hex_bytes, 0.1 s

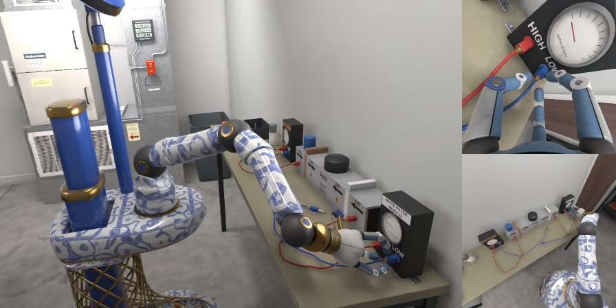R 344 555 672, 87 47 16, 40 -45 -80, 27, tips 0 -22 146, 19 11 147, -19 11 147. Base. Camera 610, -2 36 93, 100 5 0

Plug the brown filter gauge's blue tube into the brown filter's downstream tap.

82C7EB77F7EB7F380ECE3800800800800800800800800800800800800
